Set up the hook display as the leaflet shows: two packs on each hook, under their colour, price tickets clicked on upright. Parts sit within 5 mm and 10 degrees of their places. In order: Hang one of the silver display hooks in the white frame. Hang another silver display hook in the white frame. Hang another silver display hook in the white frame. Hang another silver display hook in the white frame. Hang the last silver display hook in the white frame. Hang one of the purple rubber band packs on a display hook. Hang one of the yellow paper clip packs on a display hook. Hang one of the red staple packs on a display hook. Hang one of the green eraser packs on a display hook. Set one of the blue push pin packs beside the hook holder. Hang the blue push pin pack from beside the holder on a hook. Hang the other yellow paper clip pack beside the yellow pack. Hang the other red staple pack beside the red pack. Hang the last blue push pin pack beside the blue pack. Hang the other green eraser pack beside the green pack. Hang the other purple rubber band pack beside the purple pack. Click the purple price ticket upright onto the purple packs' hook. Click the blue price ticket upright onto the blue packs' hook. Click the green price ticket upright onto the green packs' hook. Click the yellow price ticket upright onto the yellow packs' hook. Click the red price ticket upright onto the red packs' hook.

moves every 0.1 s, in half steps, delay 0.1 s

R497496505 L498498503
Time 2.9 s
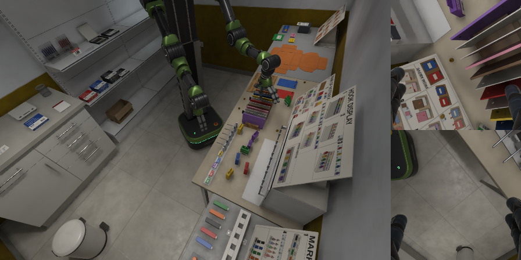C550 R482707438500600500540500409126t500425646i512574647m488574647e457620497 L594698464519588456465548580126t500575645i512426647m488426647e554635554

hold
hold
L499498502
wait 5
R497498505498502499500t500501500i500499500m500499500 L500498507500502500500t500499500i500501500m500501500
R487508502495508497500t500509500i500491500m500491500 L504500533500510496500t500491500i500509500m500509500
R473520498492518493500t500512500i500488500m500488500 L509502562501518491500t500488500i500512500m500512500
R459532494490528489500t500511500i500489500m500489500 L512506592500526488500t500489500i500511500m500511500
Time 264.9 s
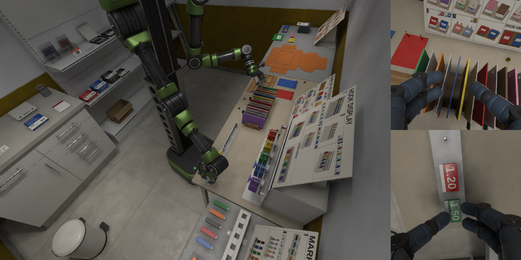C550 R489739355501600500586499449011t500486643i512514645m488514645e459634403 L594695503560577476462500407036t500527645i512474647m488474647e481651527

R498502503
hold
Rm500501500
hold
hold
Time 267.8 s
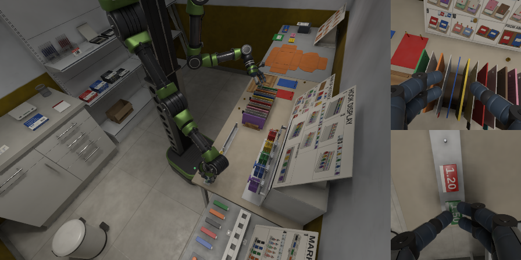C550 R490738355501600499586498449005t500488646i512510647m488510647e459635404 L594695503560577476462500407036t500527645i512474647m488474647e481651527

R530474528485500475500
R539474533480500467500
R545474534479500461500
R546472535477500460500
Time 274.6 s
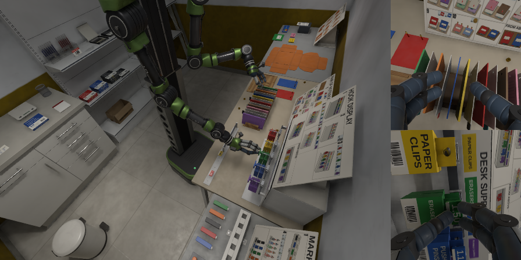C550 R558710378586494450495400503005t500488645i512511647m488511647e442651438 L594695503560577476462500407036t500527645i512474647m488474647e481651527

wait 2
Rt500525486i500478489m500478489
Rt500511494i500492495m500492495
Rt500493499i500507498m500507498
Rt500487500i500513499m500513499
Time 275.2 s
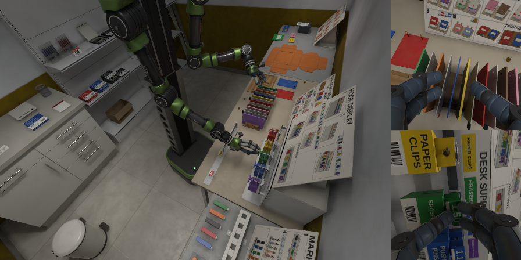C550 R558710378586494450495400503005t500488645i512511647m488511647e442651438 L594695503560577476462500407036t500527645i512474647m488474647e481651527

Rt500484501i500515500m500515500
Rt500490501i500510501m500510501
R499498502
hold
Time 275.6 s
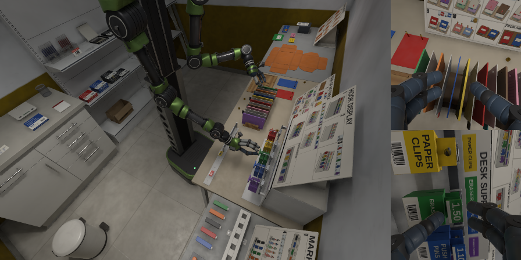C550 R557710378586494450495400503032t500475645i512524646m488524646e441651439 L594695503560577476462500407036t500527645i512474647m488474647e481651527

R491500506t500501500i500499500
R475500515m500499500
R452502525502500504500
R433504534505500510500
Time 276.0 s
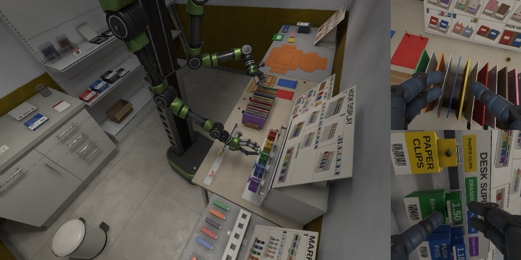C550 R556710379586494450495400503032t500475645i512524646m488524646e440651439 L594695503560577476462500407036t500527645i512474647m488474647e481651527

R427508535511500521500
R435512531517500529500
R445512525522500537500
R450512521523500540500
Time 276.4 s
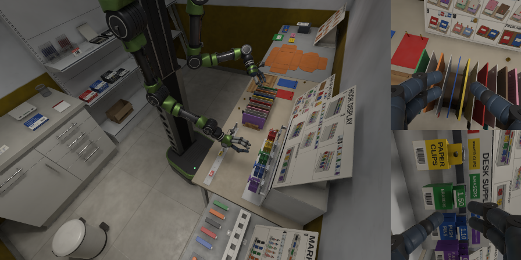C550 R545712385586506450505400498031t500475645i512523646m488524646e428652445 L594695503560577476462500407036t500527645i512474647m488474647e481651527

R453512520525500541500
R451514519525500541500
R451512519525500541500i500501500
R450514521525500541500
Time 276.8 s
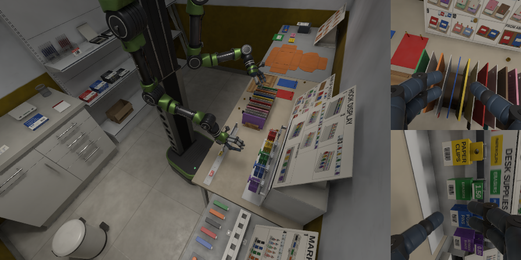C550 R537715388582533452528405484031t500475645i512523646m488523646e423652448 L594695503560577476462500407036t500527645i512474647m488474647e481651527

R451512519525500541500
R454514519525500541500
R455514517522500541500
R457518516522500541500
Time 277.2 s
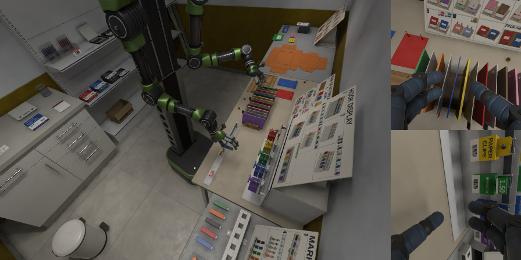C550 R528718392571557459549418471031t500475645i512524646m488523646e422652448 L594695503560577476462500407036t500527645i512474647m488474647e481651527

R460520516523502540500
R464522513523502540500
R467524513522500537500
R468528511522500537500
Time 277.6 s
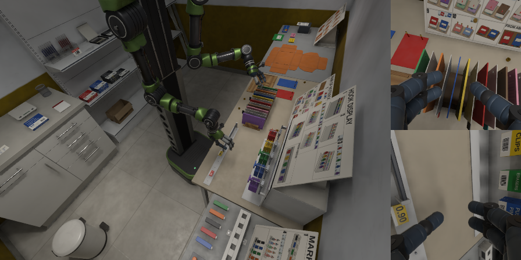C550 R521722395555577468566436461031t500475645i512524646m488523646e427652445 L594695503560577476462500407036t500527645i512474647m488474647e481651527

R469530512520500536500
R473532509520500536500
R475532511519500535500
R476532509520500533500
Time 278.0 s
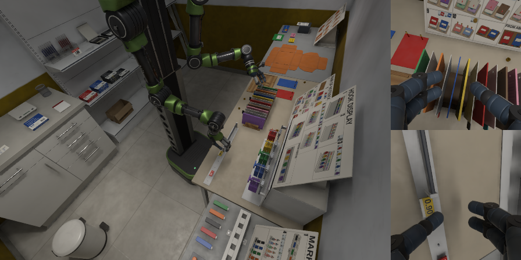C550 R516727397538590478577456454031t500475645i512524646m488523646e434652441 L594695503560577476462500407036t500527645i512474647m488474647e481651527

R479528508517500529500
R482520506514500523500
R488512504510500515500
hold
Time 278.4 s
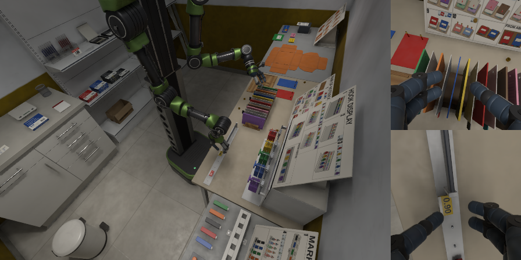C550 R512733399521597488583476451031t500475645i512524646m488523646e442650437 L594695503560577476462500407036t500527645i512474647m488474647e481651527

hold
hold
hold
R500506500503500507500t500503500i500496500m500496500
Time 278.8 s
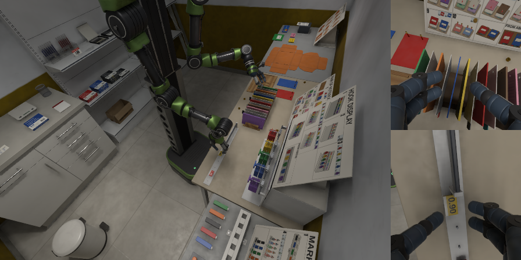C550 R511733399518598490584480450031t500475645i512524646m488523646e444650436 L594695503560577476462500407036t500527645i512474647m488474647e481651527

R502512501508500514500t500504500
R503516499511500521500i500495500m500496500
R505518499512500523500i500498500
R503520499511500521500t500511497i500492498m500491498
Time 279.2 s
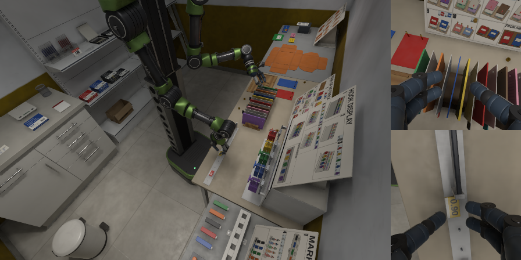C550 R512735399510599495586488449024t500479645i512520646m488520646e449648433 L594695503560577476462500407036t500527645i512474647m488474647e481651527

R503520499508500517500t500503499i500498499m500498499
R499518502505502510500t500511496i500491497m500491497
R497516501503502507500t500496502i500502501m500503501
hold
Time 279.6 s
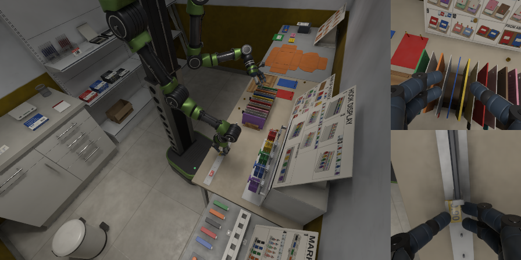C550 R512739399501600499586499449010t500487643i512514645m488513645e459644428 L594695503560577476462500407036t500527645i512474647m488474647e481651527

hold
Rm500503501
hold
R499500502t500499500
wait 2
Rt500505500i500496500m500495500
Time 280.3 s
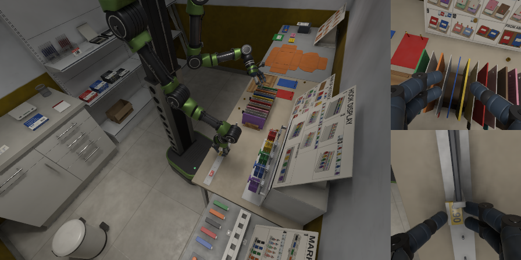C550 R512740399500600500586500448020t500480645i512518646m488518646e460643427 L594695503560577476462500407036t500527645i512474647m488474647e481651527

Rt500505500
Rt500505500i500496500m500495500
Rt500505500i500496500m500495500
Rt500505500i500496500m500495500
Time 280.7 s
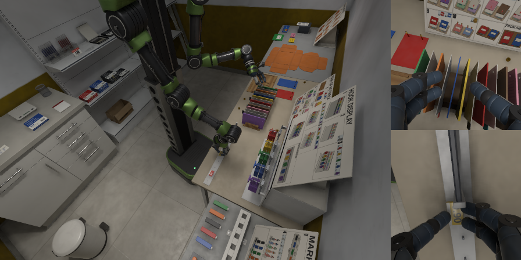C550 R512740399500600500586500448012t500485645i512514646m488514647e460643427 L594695503560577476462500407036t500527645i512474647m488474647e481651527

Rt500505500i500496500m500495500
Rt500505500i500496500m500495500
Rt500501500i500500501m500499500
Rt500511495i500492497m500491496
Rt500521488i500484492m500483491
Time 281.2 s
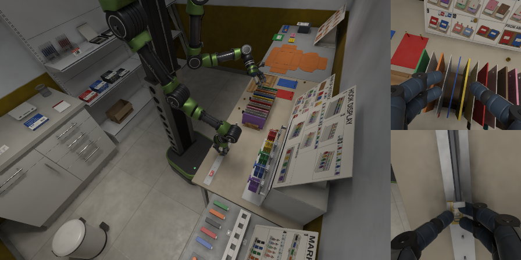C550 R512740399500600500586500448006t500489646i512512647m488511648e460643427 L594695503560577476462500407036t500527645i512474647m488474647e481651527

Rt500528482i500478488m500477487
hold
hold
Rm500476488
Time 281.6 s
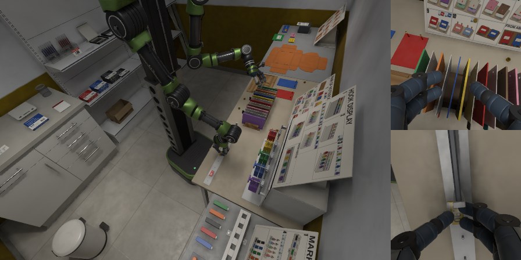C550 R512740399500600500586500448005t500489645i512512647m488511647e460643427 L594695503560577476462500407036t500527645i512474647m488474647e481651527

hold
hold
R497492501
R497484501
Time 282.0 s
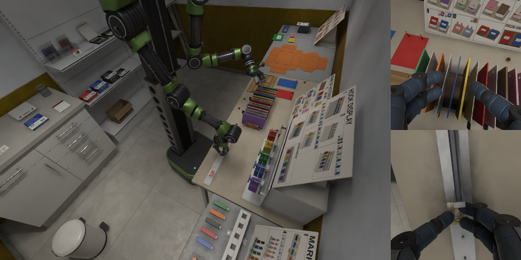C550 R512740399500600500586500448005t500489645i512512647m488512647e460643427 L594695503560577476462500407036t500527645i512474647m488474647e481651527

R498474499496498495500
R497466501495498490500
R496460502489500479500
R493454503486500473500
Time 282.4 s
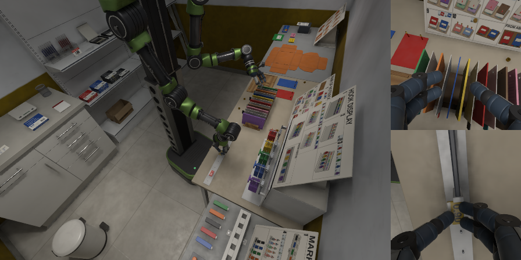C550 R512736399503600498586496449005t500490645i512512647m488512647e457645429 L594695503560577476462500407036t500527645i512474647m488474647e481651527

R493450503480500467500
R496446502478500463500
R502448504477500460500
R509454505477500460500
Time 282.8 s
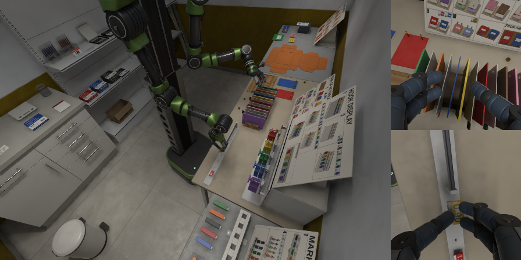C550 R512727399522597487583474451005t500490645i512512647m488512647e442650437 L594695503560577476462500407036t500527645i512474647m488474647e481651527

R516460508477500460500
R525466508475500459500
R536472510477500458500
R542480512477500458500
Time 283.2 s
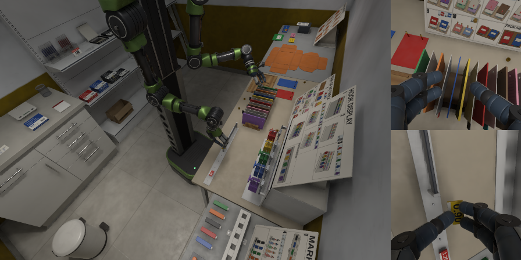C550 R516721400543586474574450456005t500490645i512512647m488512648e430652444 L594695503560577476462500407036t500527645i512474647m488474647e481651527

R547484512478498459500
R548486513477498460500
R551484512477500460500
R550486514475500459500
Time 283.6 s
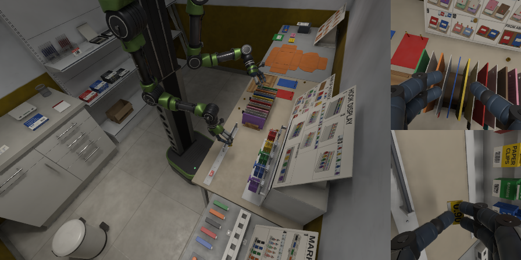C550 R525717401562570464560428465005t500490645i512513647m488512648e423652447 L594695503560577476462500407036t500527645i512474647m488474647e481651527

R551486512477500458500
R548488513477498458500
R549486511478500459500
R549486511477500460500
